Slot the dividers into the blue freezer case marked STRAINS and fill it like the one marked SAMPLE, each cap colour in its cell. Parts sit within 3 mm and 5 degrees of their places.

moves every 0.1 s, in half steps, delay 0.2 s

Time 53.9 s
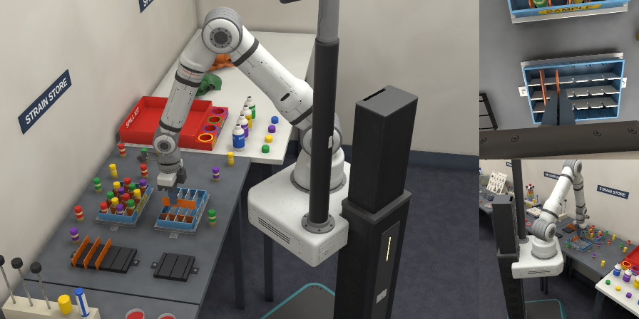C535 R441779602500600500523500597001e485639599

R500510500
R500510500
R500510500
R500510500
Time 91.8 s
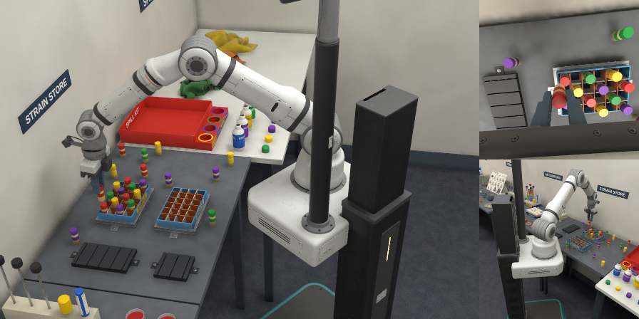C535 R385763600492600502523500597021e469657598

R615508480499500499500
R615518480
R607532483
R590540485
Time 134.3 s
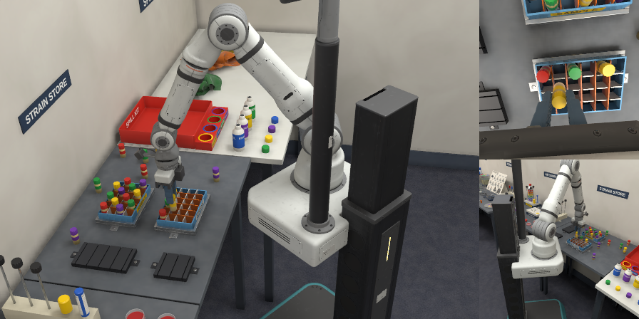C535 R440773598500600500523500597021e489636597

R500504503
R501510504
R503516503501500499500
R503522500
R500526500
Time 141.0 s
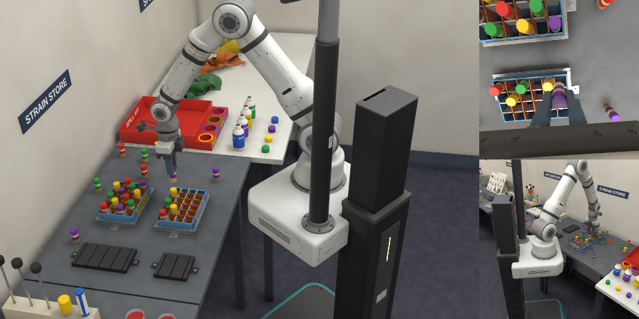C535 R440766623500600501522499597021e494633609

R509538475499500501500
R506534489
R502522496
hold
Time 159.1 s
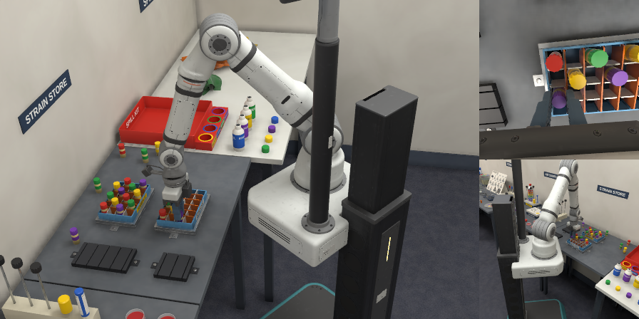C535 R446783590500600500523500597021e483640593

hold
hold
hold
R500498500
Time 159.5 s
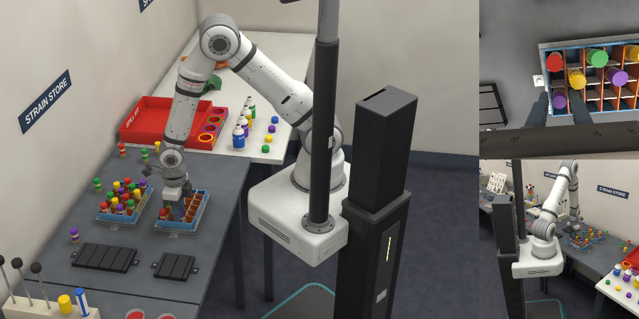C535 R446783590500600500523500597036e483640593

R500490500
R500478500
R500464500
R498456504
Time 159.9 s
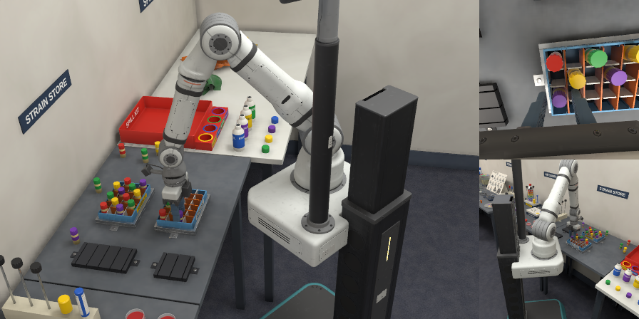C535 R446783590500600500523500597037e484640593

R488466519500500503500
R477484537
R464496561501500501500
R452500580501500501500
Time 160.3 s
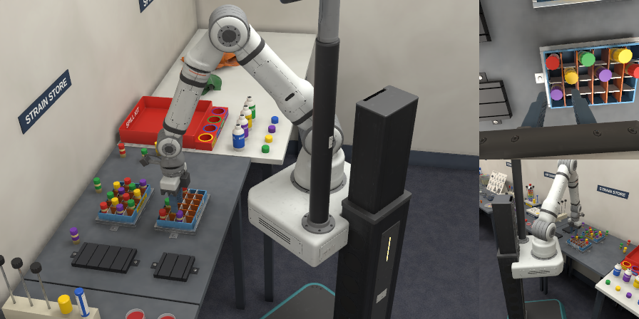C535 R444775593499600500523500597037e489635594

R441498596501500504500
R435500604501500504500
R435500607501500504500
R435500607501500504500
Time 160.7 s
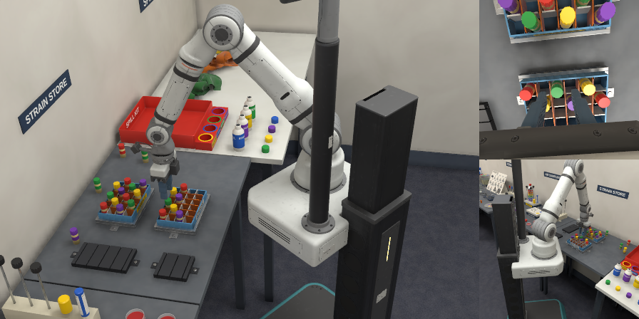C535 R435774607498600500523500597037e486638602

R435498607503500506500
R435498607
R435500607504500504500
R435500607503500506500
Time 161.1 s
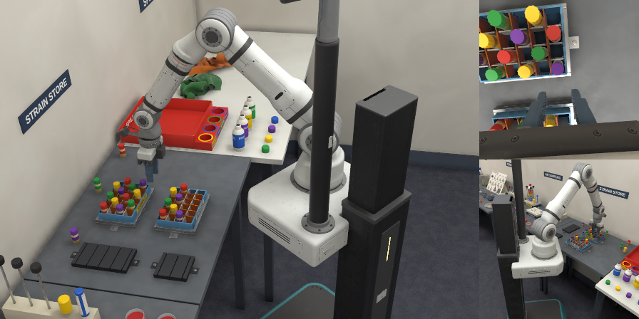C535 R420774632494600501523501597037e481644614

R437500605
R435500604501500504500
R434500605503500506500
R437498605503500506500
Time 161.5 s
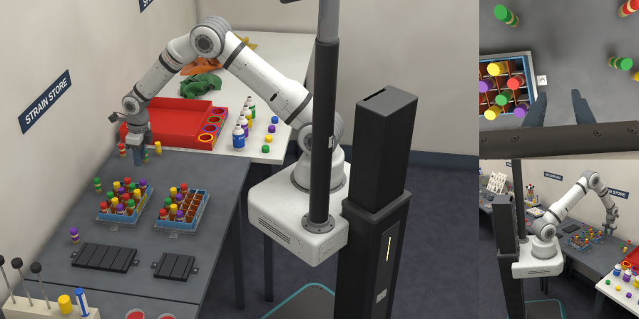C535 R408774652492600501523500597037e476654626

R437498605503500506500
R437502602
R443510591501502504500
R453518576501502504500
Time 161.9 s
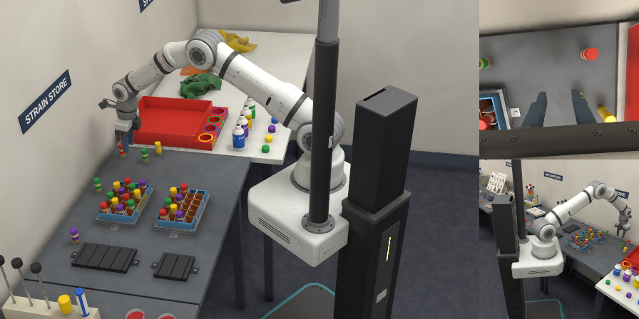C535 R392774677488599502522500597037e471668637

R467520553501500504500
R478520532
R490512515
hold
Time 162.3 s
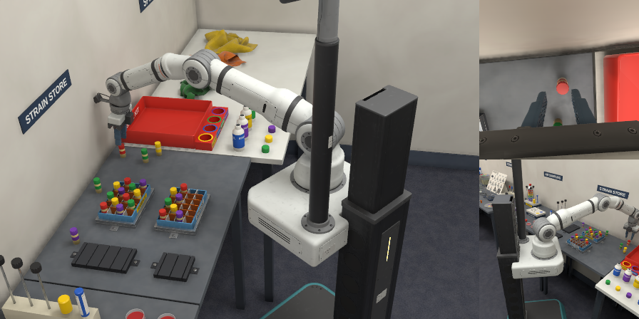C535 R384778691487599502523501597037e467687645

hold
hold
hold
hold
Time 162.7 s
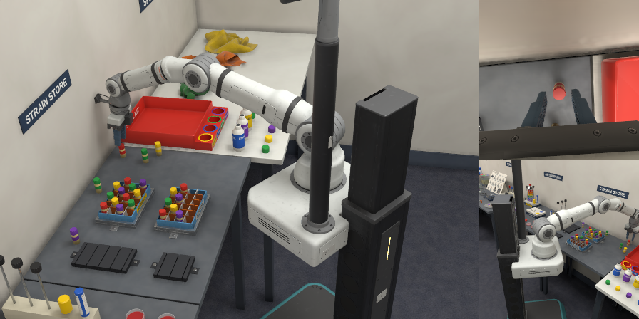C535 R383779693486599503523500597037e466691646

R500504500
R500512500
R500524500501500499500
R500530500
R499526499
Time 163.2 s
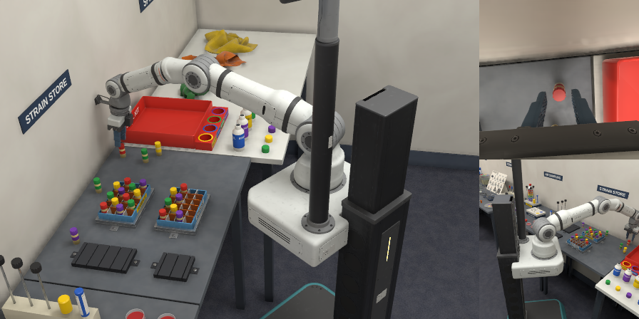C535 R383781693486599503523500597037e466691646

R500516500
R501508499
hold
hold
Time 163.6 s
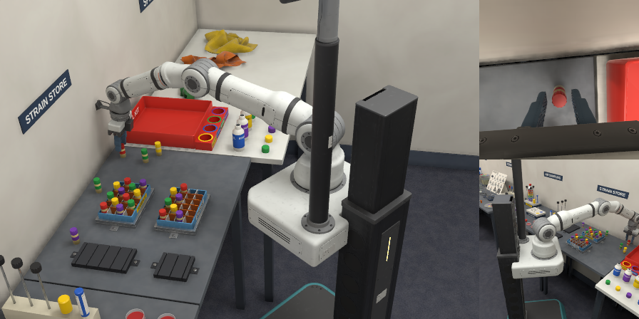C535 R383785693487599504523500597037e465695646

hold
R500498500500500500479
hold
R500500500
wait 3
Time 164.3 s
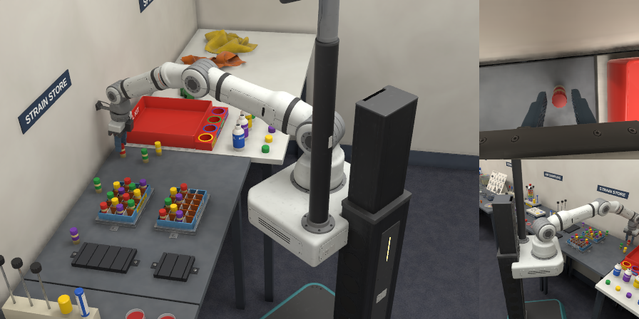C535 R383786692487599504523500597037e465695646

hold
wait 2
R500496500500500500492
R501492499
R503484497
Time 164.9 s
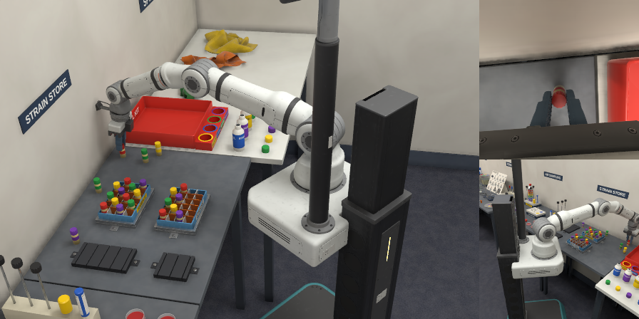C535 R383786692487599504523500597021e465695646

R507472490
R518450475
R533430456
R549418432
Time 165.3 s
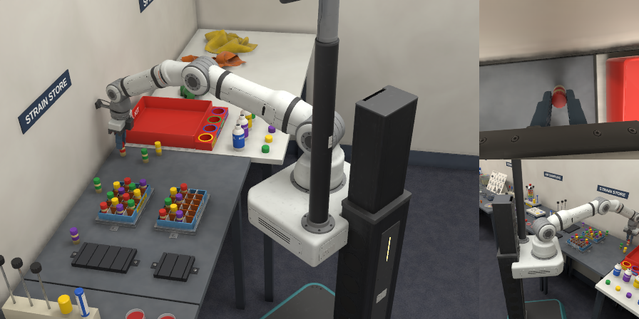C535 R383783692487599504523500597021e466691646

R563420415
R570440402
R574460401
R574482398
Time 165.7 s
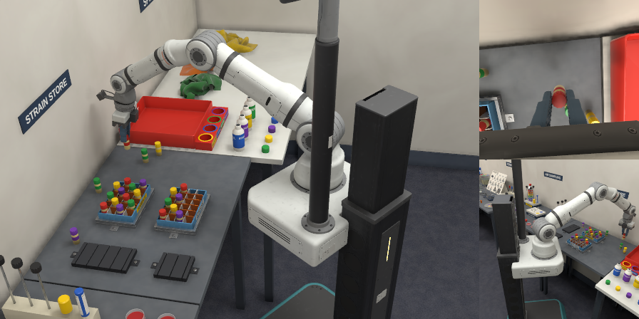C535 R393768679486599504523499597021e473666638

R574494398
R574500398
R573500399
R573500399
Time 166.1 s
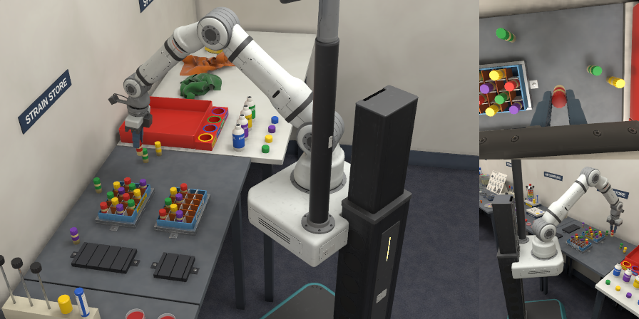C535 R408762658486599504523499597021e483647626

R573500399
R574500398
R574500398497500500500
R573500399
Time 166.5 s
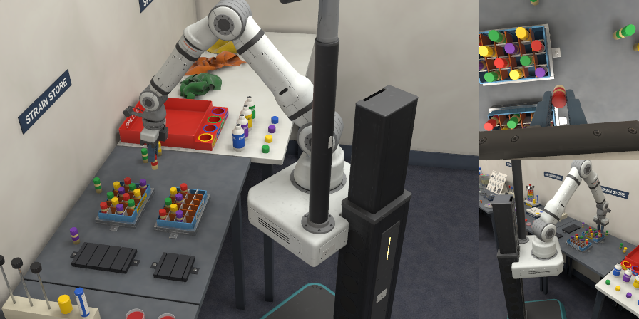C535 R424763636486599504523499597021e491636615

R573500402
R565508412
R554520426
R536538450
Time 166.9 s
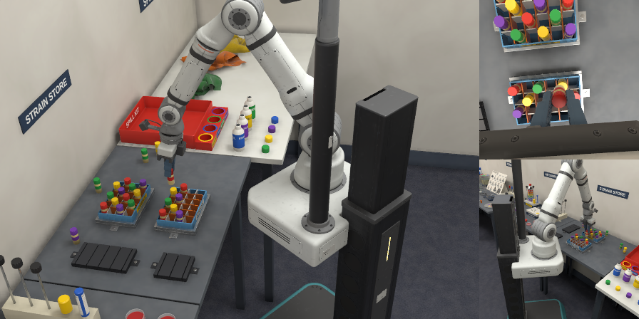C535 R437763618486599504523500597021e500629605

R521546470
R510540485
R503526494
R500512500
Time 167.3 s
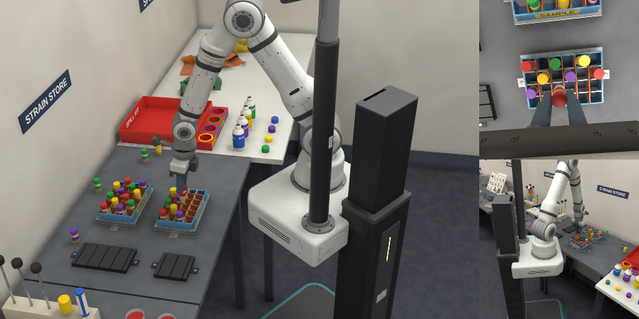C535 R447768605486599504523500597021e498629599

hold
hold
hold
R501502501
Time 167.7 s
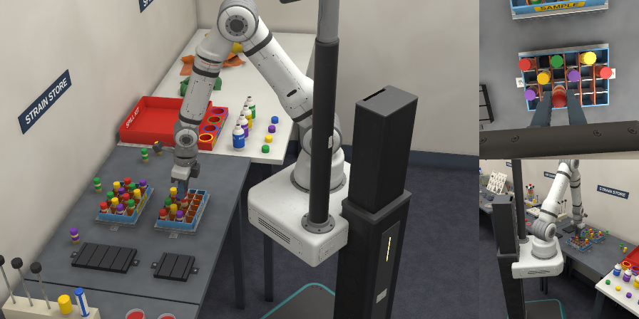C535 R448773603487599503523500597021e495631599

R501506501
R501514501
R500522500
R500528500
R500530500
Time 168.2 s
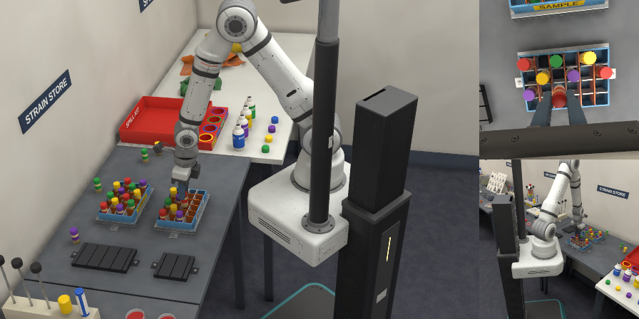C535 R448774604486599503523500597021e494632599

R500528500
R500524500
R500516500
R500510500
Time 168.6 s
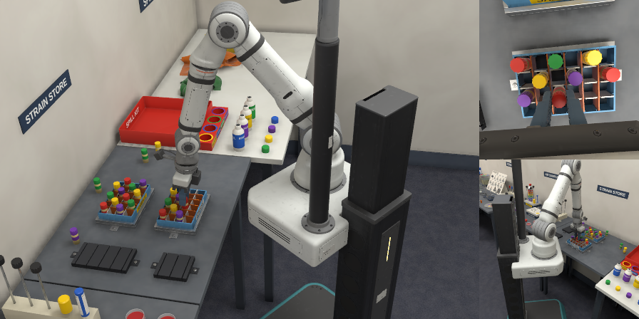C535 R448780604487599503523500597021e489636600

hold
hold
R500502500500500500516
hold
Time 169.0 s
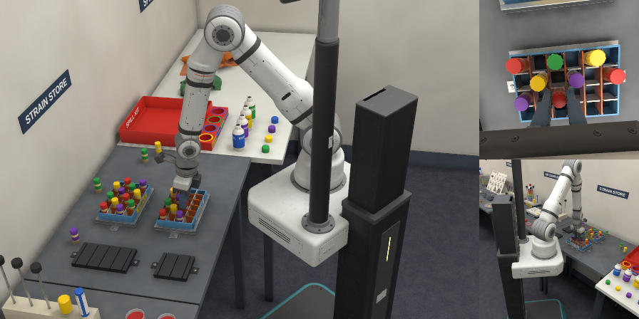C535 R448783604486599503523500597021e487637600

hold
hold
hold
hold
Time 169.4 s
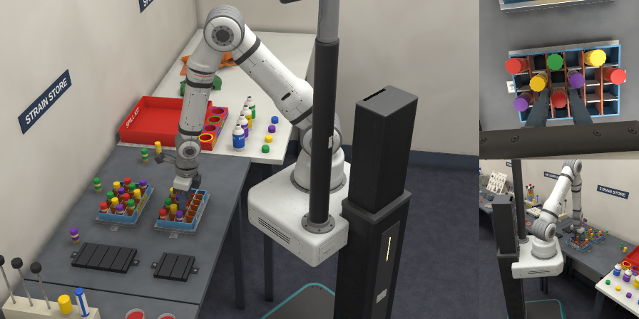C535 R448783604487599503523500597035e486638600

R500496500
R500486500
R500474500
R498454504
R494440514
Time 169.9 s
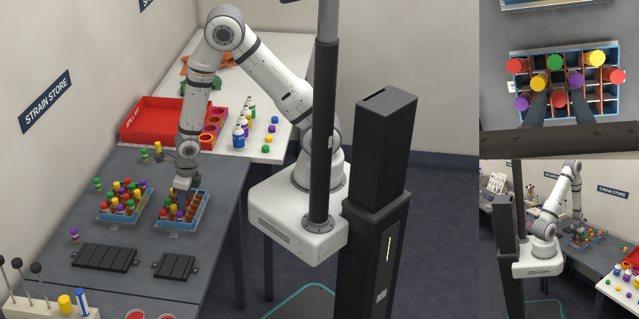C535 R448782604486599503523500597037e487637600

R482448533
R470468556500500497500
R456488582499500496500
R447496601497500494500
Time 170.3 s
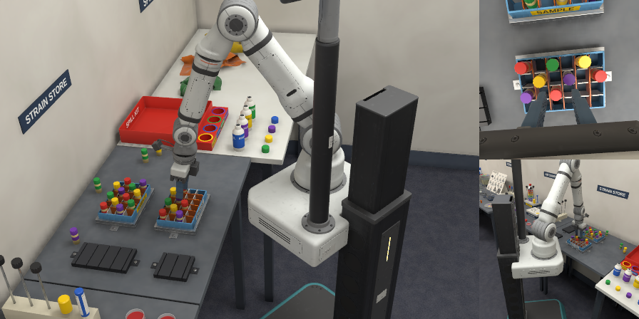C535 R447772607486599503523500597037e496631601

R441500612499500493500
R438500615500500494500
R438502615500500494500
R439500614500500494500
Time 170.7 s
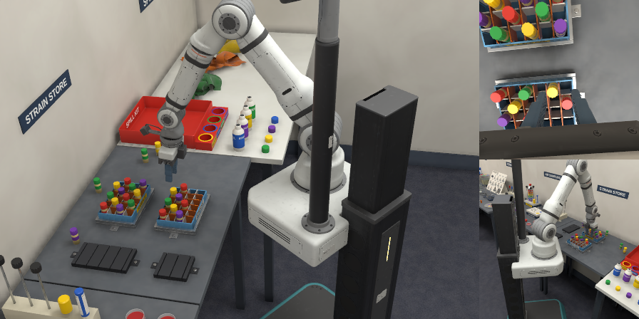C535 R438770623490599502523501597037e492635612

R439500614500500494500
R438502612
R439508614500500494500
R439516611500500494500
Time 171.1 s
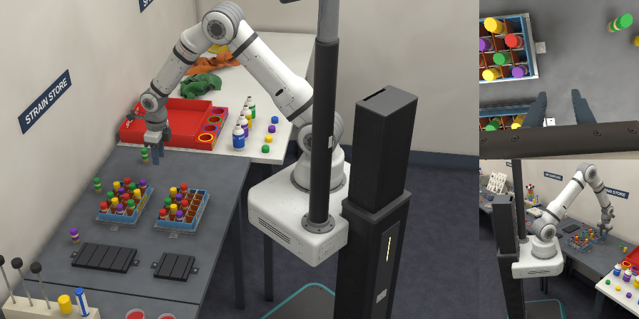C535 R423770650495600501523501597037e485645625

R444530601
R453542587500500497500
R467538561
R479528536
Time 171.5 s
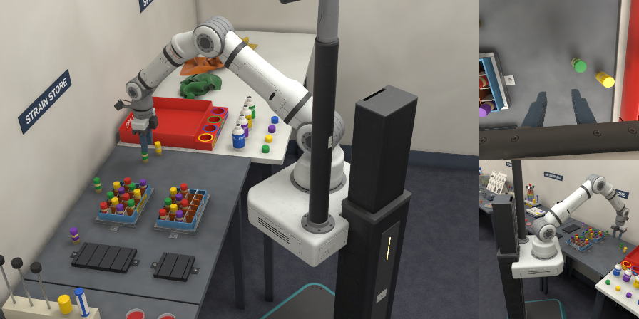C535 R412772671498600500523501597037e477660637

R490512515
hold
R500500500
hold
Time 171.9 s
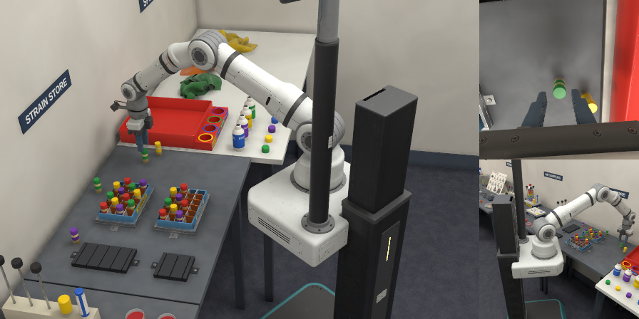C535 R405780683499600500522501597037e473671643

hold
R500504500
R500512500500502497500
R501522499
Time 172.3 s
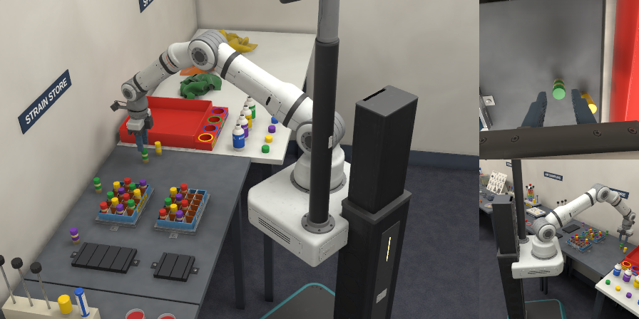C535 R405780683499600500522500597037e473671643

R500528497
R501524499
R500516500
R500508500
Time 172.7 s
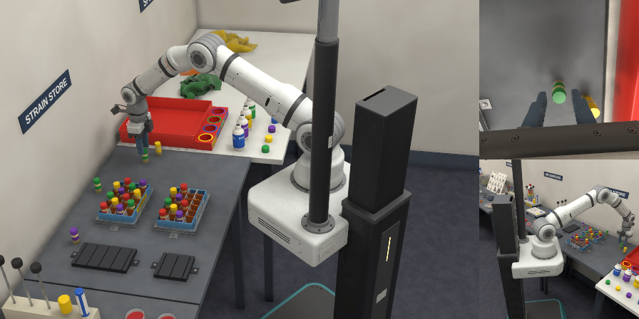C535 R405784682500600500523500597037e471674643

hold
hold
hold
hold
R500500500500500500479
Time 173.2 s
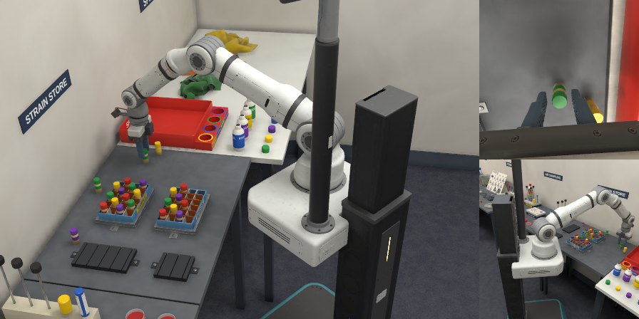C535 R405786682500600500523500597037e471675643

hold
hold
hold
hold
hold
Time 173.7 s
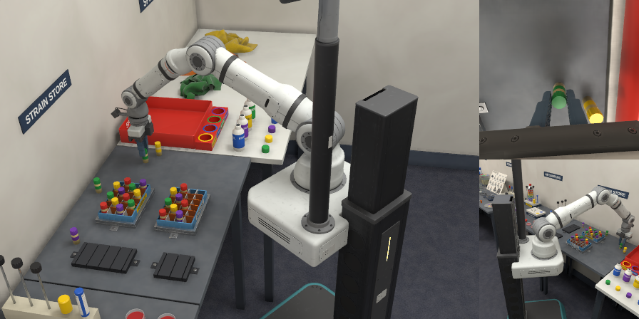C535 R405786682500600500523500597022e471676643

R500496500500500500492
R500494500
R501488499
R504482496
R512466483
R522446468
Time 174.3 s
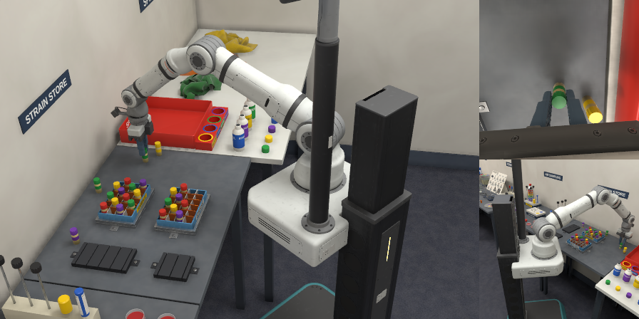C535 R405785682500600500523500597021e471675643

R536426448
R551416428
R560422414
R566434406
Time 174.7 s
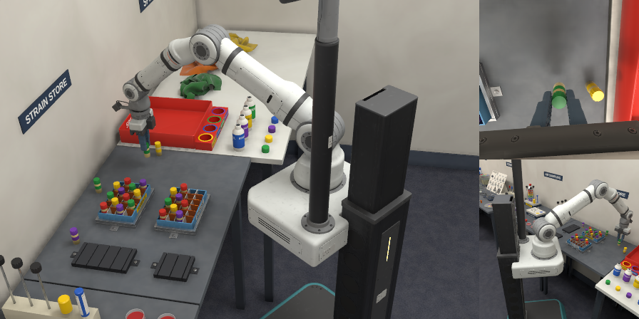C535 R409777678500600500523500597021e475663639

R569456403
R570476402
R569492401
R567498402
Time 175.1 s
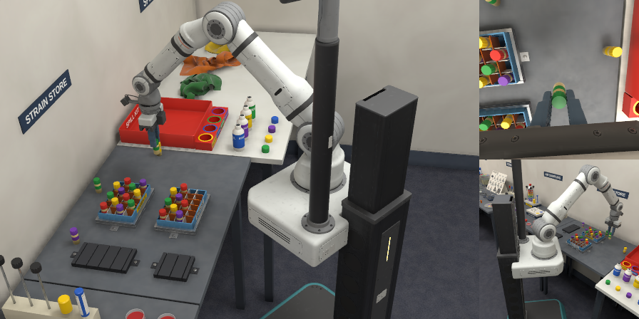C535 R423761657500600500523500597021e487643626

R569500403
R569504403
R564514407
R557528417499498501500
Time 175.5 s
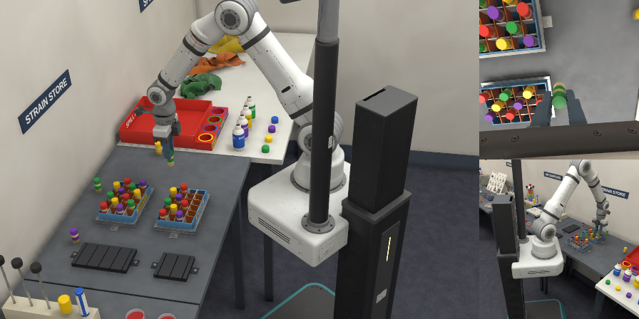C535 R438760637500600500523499597021e496633616

R545542437
R531550457
R517546474
R506532489
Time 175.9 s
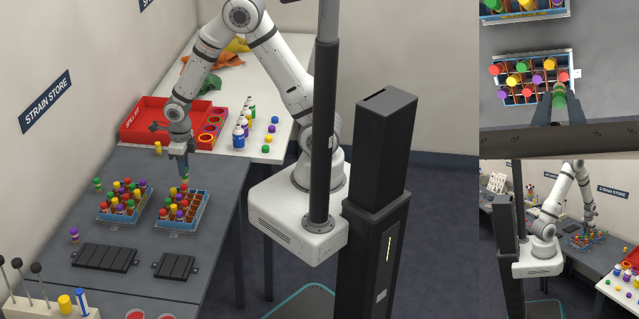C535 R450766620500600500523500597021e499630608

R503516497
hold
R500500500
R500500500
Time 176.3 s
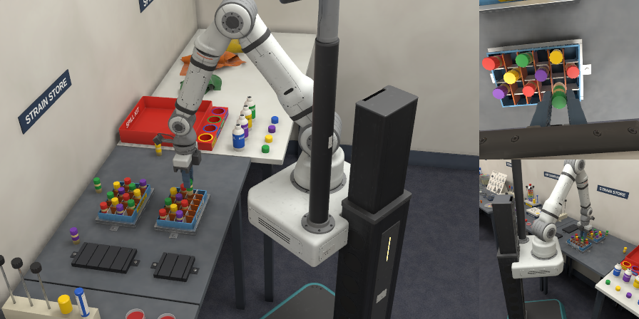C535 R452773616500600500523500597021e494633608

hold
R500502500
R499504499
R499512499501502499500
R499518499
R500524500500500500500
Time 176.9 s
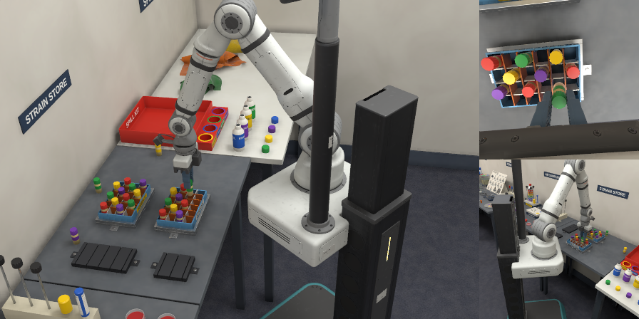C535 R452774616500600500523500597021e494633608

R500528500
R500530500
R500526500
R500520500
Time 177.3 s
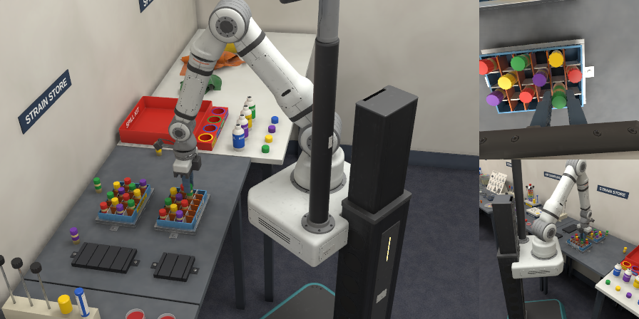C535 R452778616500600500523500597021e490636608

R500514500
R500508500
hold
hold
